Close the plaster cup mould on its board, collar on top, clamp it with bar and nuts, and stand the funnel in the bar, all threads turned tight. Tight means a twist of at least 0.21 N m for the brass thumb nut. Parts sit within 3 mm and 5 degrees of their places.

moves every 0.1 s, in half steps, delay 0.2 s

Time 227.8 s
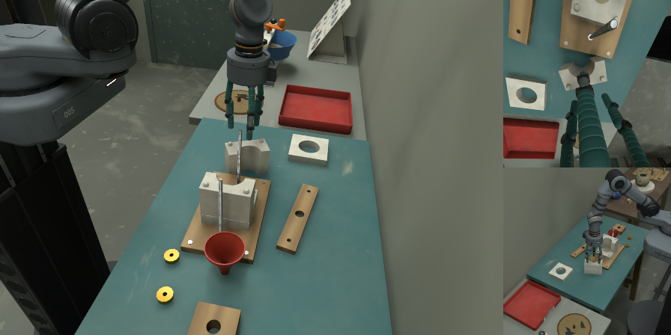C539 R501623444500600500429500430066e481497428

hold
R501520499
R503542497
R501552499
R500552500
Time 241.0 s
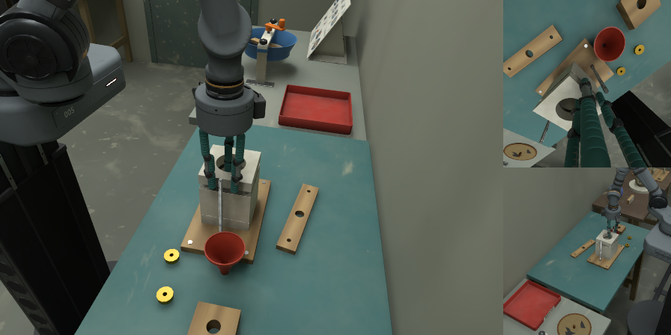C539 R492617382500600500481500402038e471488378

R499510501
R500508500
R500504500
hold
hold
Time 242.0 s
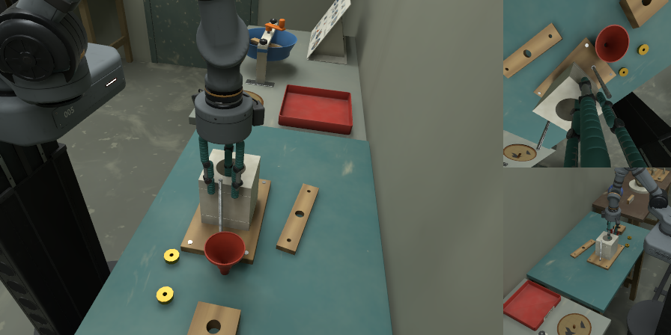C539 R492620383500600501481501402045e473491378

hold
R500484500
R500456500
R503444500500504500500
R507450501500512500500
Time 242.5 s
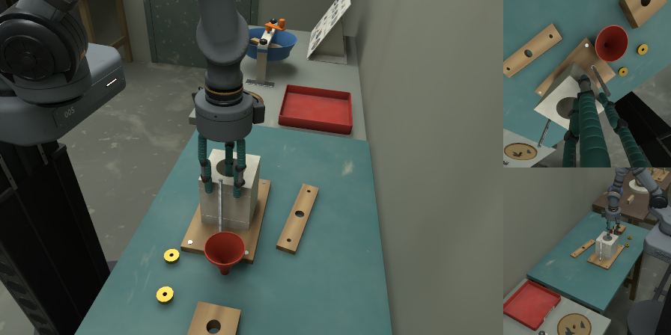C539 R492616383500600502481502402052e470488378

R524462506500520500534
R547470510499528501500
R569480516499532501500
R586492521499532501500
R596506522499530501500
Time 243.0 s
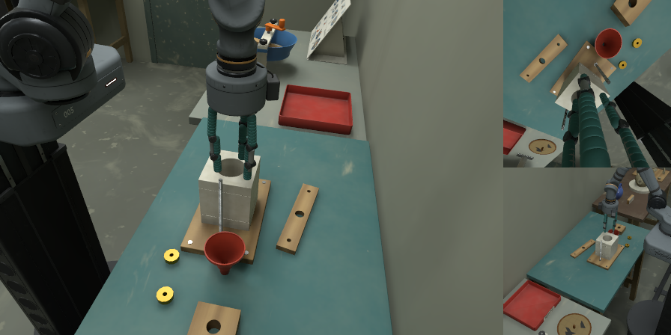C539 R499606384500600501465501406060e465484378

R596520522500530500500
R592534520499528499500
R587546519499526499500
R578560518499526499500
R566572516500526497500
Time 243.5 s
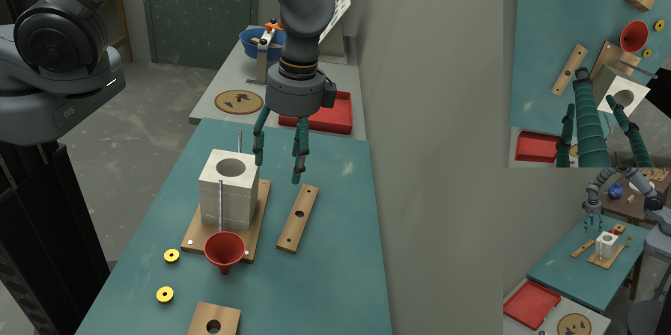C539 R524611390498600501440500420086e482493384

R552584511498526496500
R534592507498524496500
R519586506500518497500
R509570502
R501548499501502496500
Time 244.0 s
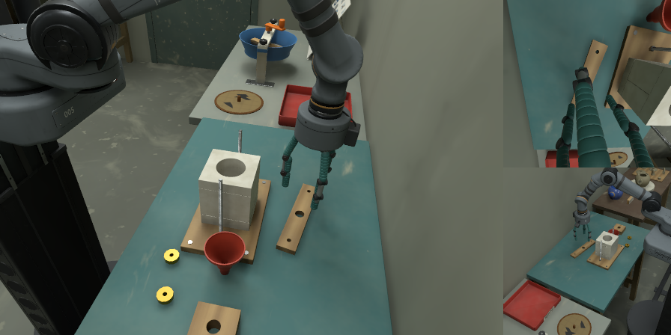C539 R538632393498600500423498436086e499513389

R499524499
R499508499
hold
hold
hold
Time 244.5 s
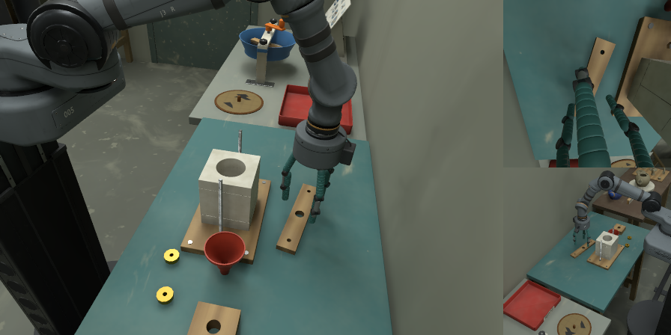C539 R538641393499600501421500438086e503521389

R500522503
R502546504499500501500
R502552504
R501542501499500499466
R500524500
R500510500
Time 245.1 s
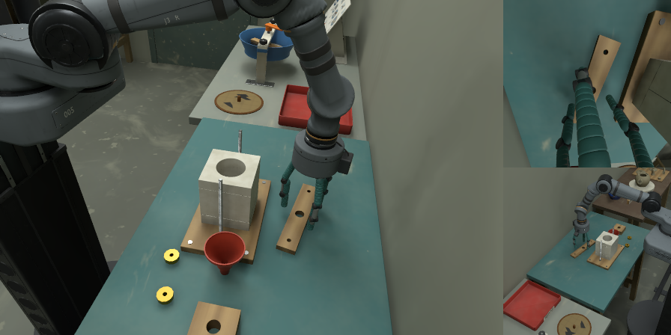C539 R539650394498600500421499438086e506529390

hold
hold
hold
hold
hold
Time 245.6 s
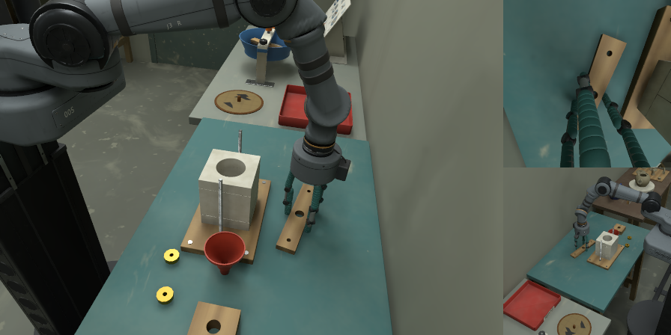C539 R539652394499600500421499438063e506530391

R500468500500498500500
R497436500
R487412499500496500500e467428492
R474404499501496501500e460422488
R465402501500494503500e451418491
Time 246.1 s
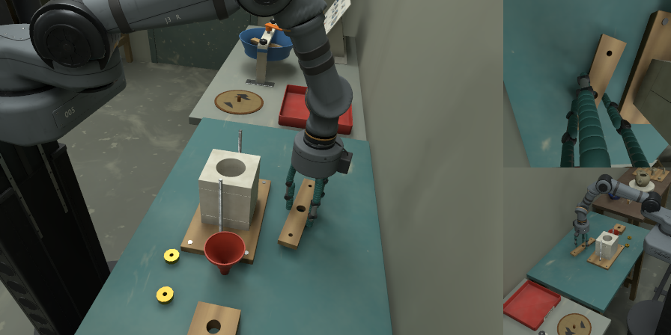C539 R538643394500600500422500437062e502520390

R456406501500494503500
R446410503500494503500
R439414502500494503500
R432420501500494503500
R426426501500494503500
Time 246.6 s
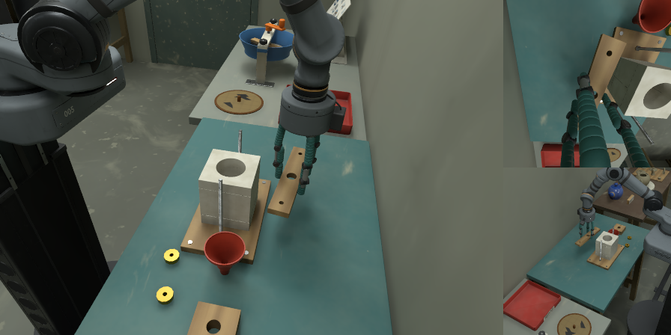C539 R527617394501600500426500433062e486497388

R421432502500494503500
R418440502500492503500
R418458502500492503500
R425478503500492503500
R449506503500492503500
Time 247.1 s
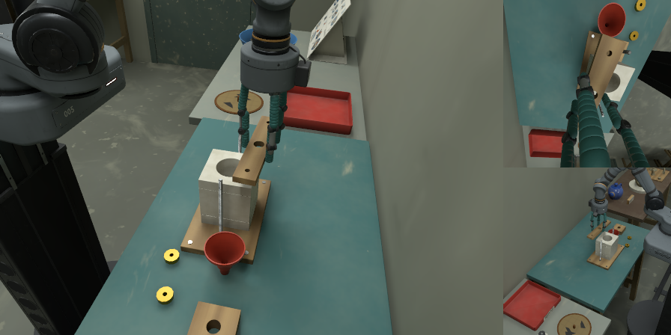C539 R508600394501600500430501429062e468484385

R475526501500494503500
R492528500
R499516499
R499506499
R500502500
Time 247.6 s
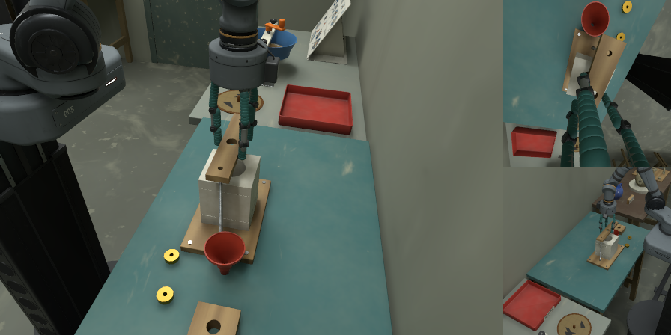C539 R497602395500600500434500425062e463481385

hold
hold
hold
hold
R499504499499498501500
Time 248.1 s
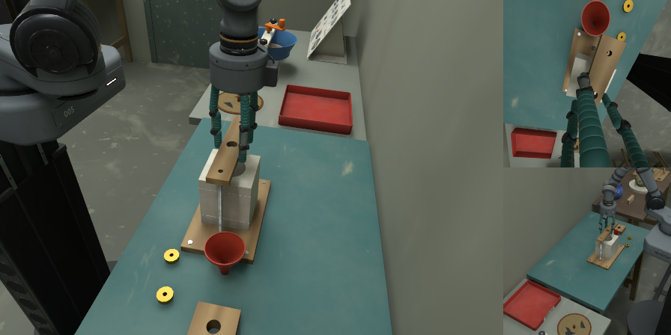C539 R497603395500600500434500425062e463482385

R499508499
R499510499
R497510500
R499512501
R500514500
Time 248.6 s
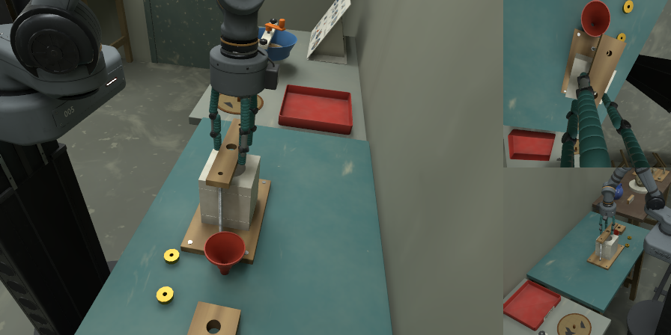C539 R497605394499600499435499424062e465482386

R500522500
R499528499501500501500
R500532500
R500530500
R500522500
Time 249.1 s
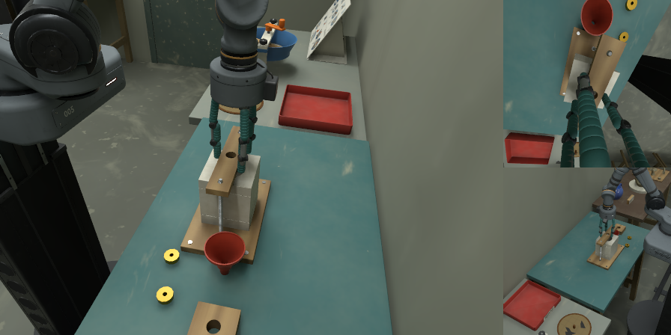C539 R496611394499600500435499424062e469485387

R500512500
hold
hold
hold
R499502501500500500514
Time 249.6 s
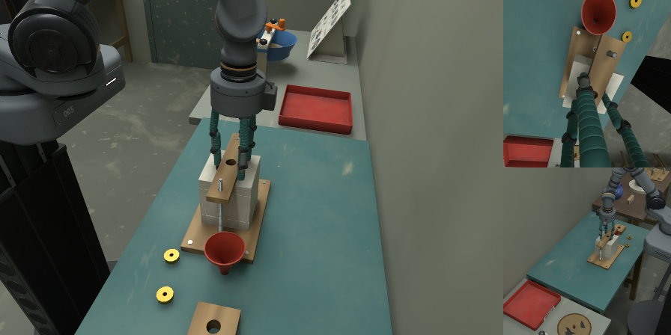C539 R497615394499600500435499424062e473488388

hold
hold
hold
hold
hold
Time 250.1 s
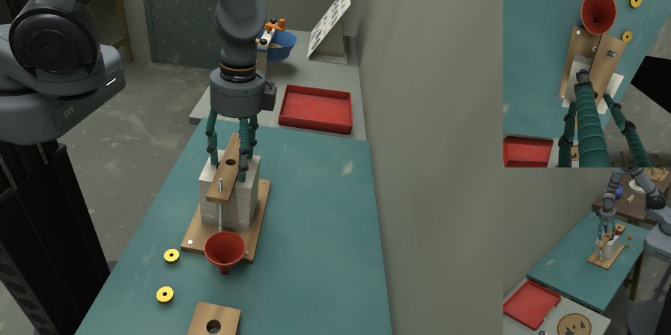C539 R496615395499600500435499424076e473488388

R501486499500498500500
R501458499500492500500
R498444496500482500500
R492448488500468500500
R484460473499456501476
R476468455500446503500
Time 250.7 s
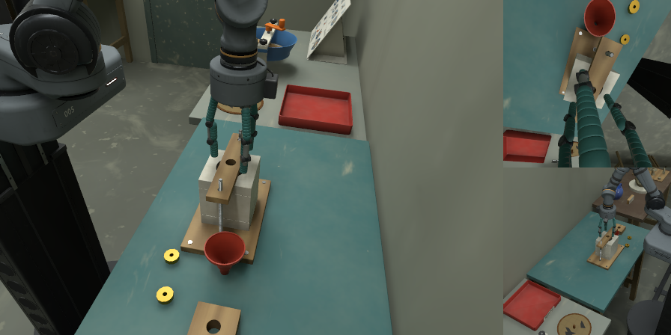C539 R496606394499600500443499418076e465482385

R465480437501442501500
R458492424500442500500
R453506415500442500500e460500443
R451518411500444500500e465508437
R451530411500446500500e471516436
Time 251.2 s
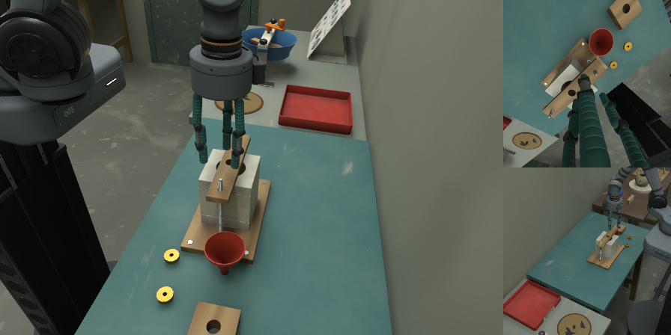C539 R489600381499600500485500401052e455479376

R451538413500448500500e478522440
R453544420500450500500e490526445
R456552423500450500500e501530445
R461562427499448501500e508542446
R464570433500448500500e512550444
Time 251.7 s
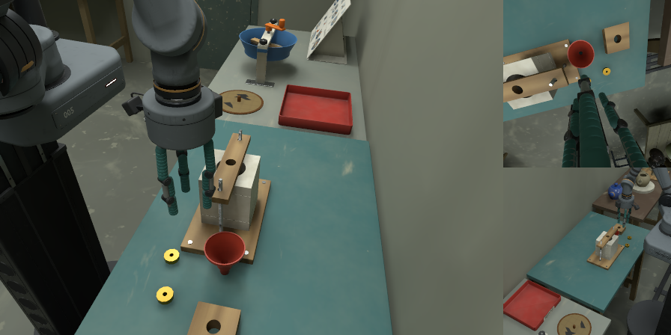C539 R475610355500600500539500408052e448485356

R467578444500446500500e523558448
R475586456499446499500e527568452
R484584473499452499500
R491570486499466499500
R498546496499480499500
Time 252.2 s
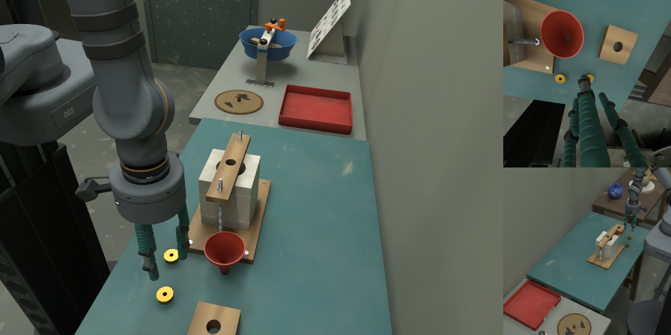C539 R466632340499600501578501438052e455502342

R501522499
R501506499
R500500500500500500500
hold
R500500500
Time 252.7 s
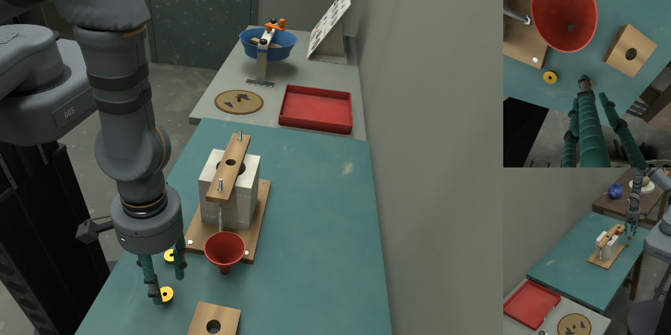C539 R466640339500600500586500449052e458508341

hold
R500512500
R503536500
R503550500e532546494
R500548500e529544491
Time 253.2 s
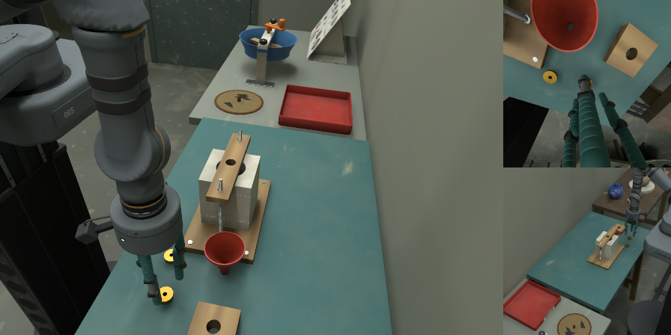C539 R466642339500600500586500449052e460512340

R500534500499500499467e518532495
R500516500
R500504500
hold
hold
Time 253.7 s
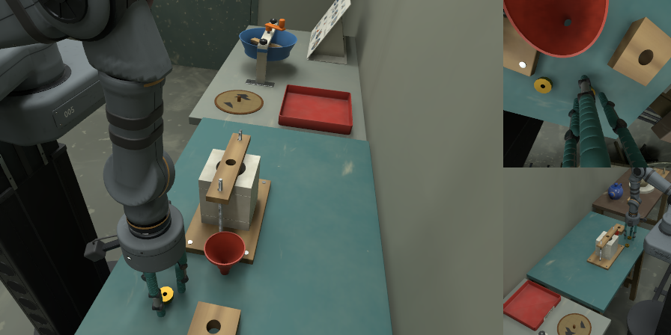C539 R466651339500600500586500449047e464519339

hold
hold
hold
R501468501500486500500
R505436507500470500500
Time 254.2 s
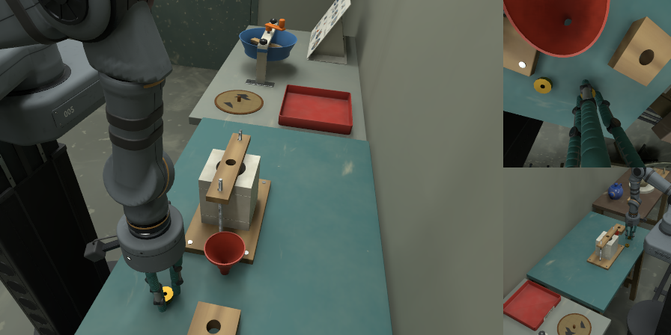C539 R466652339500600500586500449030e464519339

R511416518501454501500
R519410527501444501500
R526408537500440503500
R531412544500442503500e463428550
R535416550500444500500
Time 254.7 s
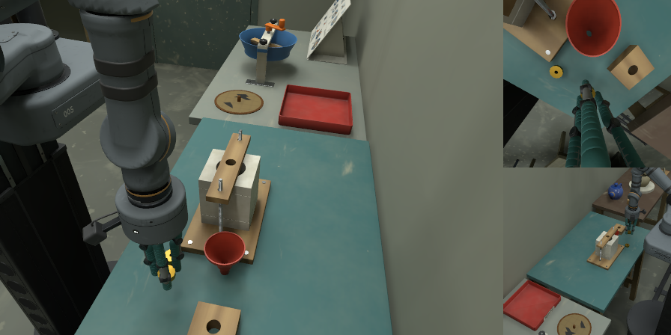C539 R469632343500600500599500483029e458499347

R537418555500446500500
R540420557501444501500
R543424560501442501500
R543430563501438501500
R545436564501434501500
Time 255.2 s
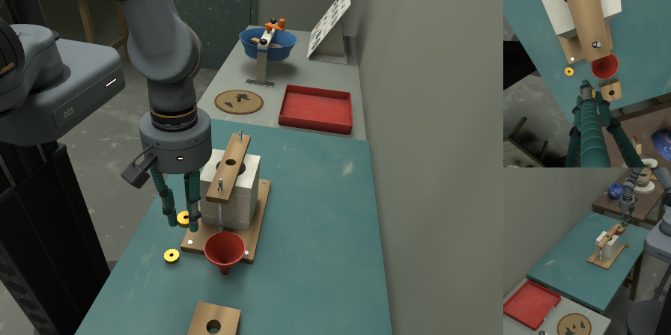C539 R479610357500600500594500535029e448485360

R540454557501432501500
R532472548500436500500
R523490531500446500500
R512504519500458500500
R508516509500468500500
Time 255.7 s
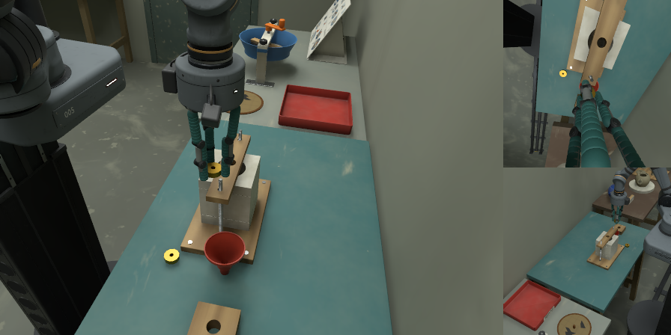C539 R488598371499600500562500578029e448482366

R504522504501476499500
R501520501
R500514500
R497506500500500500500
R499502501
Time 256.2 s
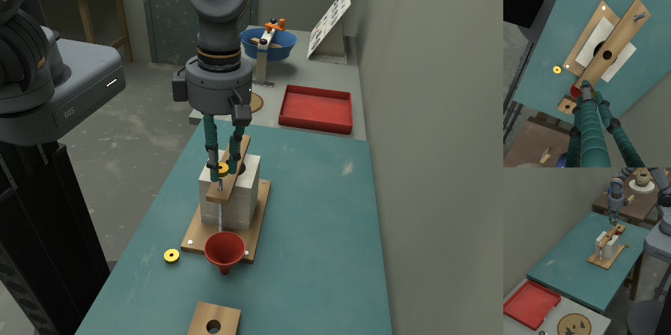C539 R490602373500600500539500592029e452484368

R500500500
hold
hold
R501504499
R504508498
R503510500
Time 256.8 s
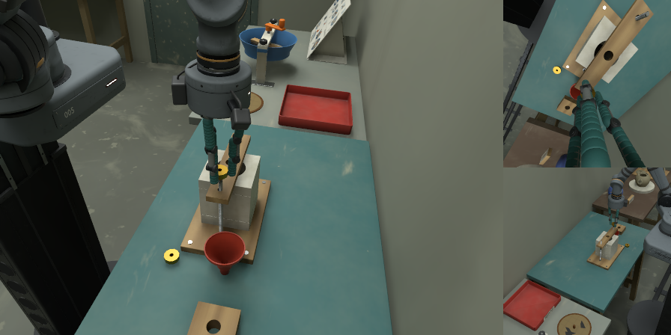C539 R490603373499600500539500592029e453484368

R501510501
R500512500
R499514499
R500518500
R500520500
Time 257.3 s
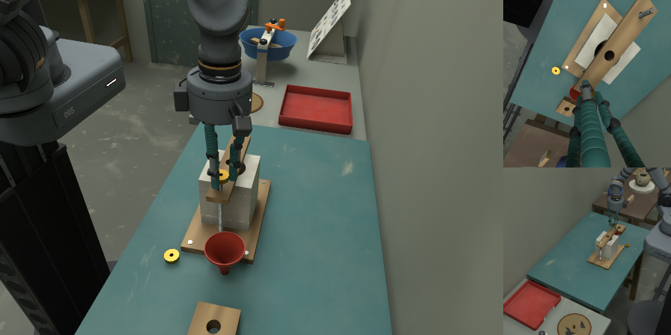C539 R490606373499600500539500592029e455485368

R500516500
R500510500
R500506500
hold
hold
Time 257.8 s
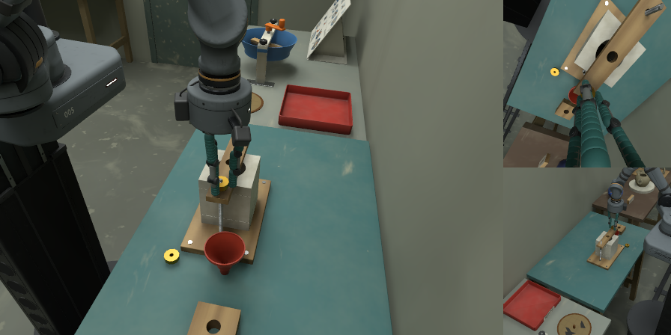C539 R490609373500600500539500592029e458488368

R500504500500544500500
R500504500500590500500
R500504500500608500500
R500504500500610500500e494504497
R500502500500612500500
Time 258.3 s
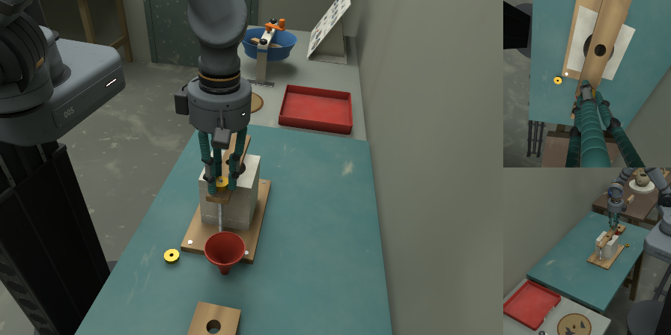C539 R490609373500600500573500568029e458487368

R500502500500612500500
R500502500500610500500
R501502501500608500500
R503502500500610500500
R503502500500610500500
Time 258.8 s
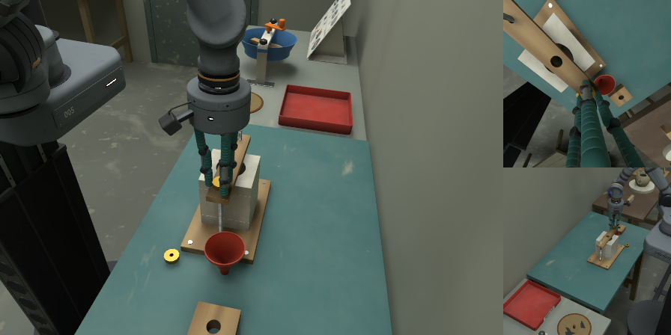C539 R490609373500600500596500472029e457488368

R503502500500610500500
R503502500500610500500
R503502500500608500500
R503502500500608500500
R501502499500610500500
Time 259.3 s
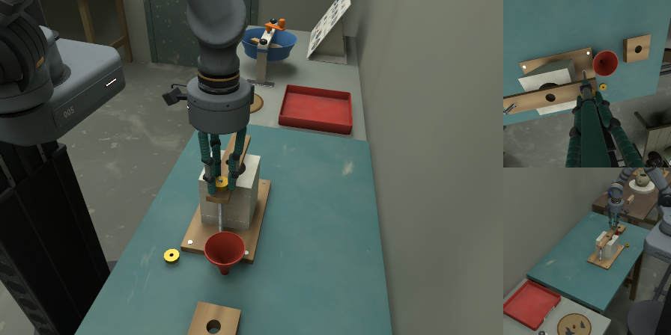C539 R490610373500600500525500403029e458487369

R501502499500610500500
R501502499500610500500
R501502499500610500500
R501502499500610500500e499504499
R501502499500608500500
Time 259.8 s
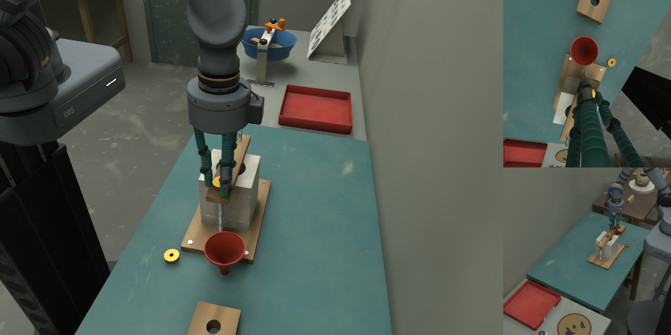C539 R490610373500600500430500428029e458487369

R501502499501608499500
R501502499500610500500
R501502499500610500500
R501502499500610500500
R501502499500610500500
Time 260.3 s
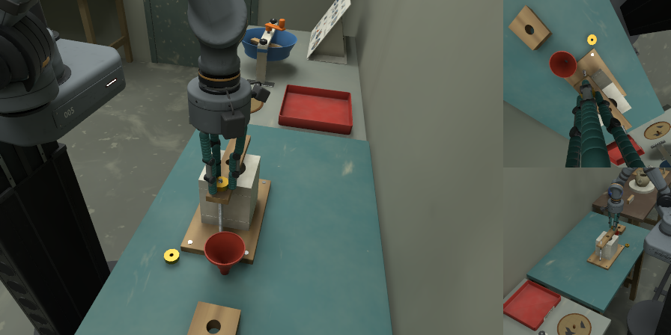C539 R490610373500600500403500523029e458487369

R500502497500610500500
R500502497500608500500
R501502499500602500511
R501502496500568500500
R500500497500530500500e515490508
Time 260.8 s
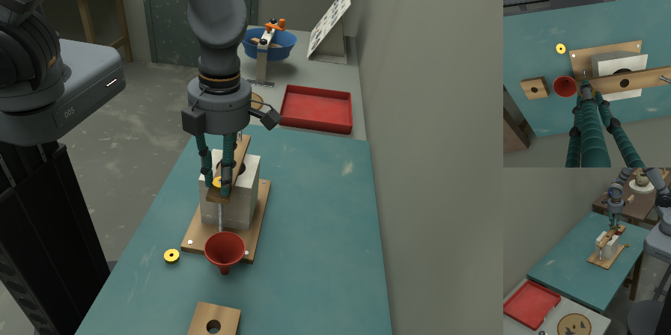C539 R490610373500600500468500595030e459486369

R499498501
hold
hold
R499500499
R500500500500492500500
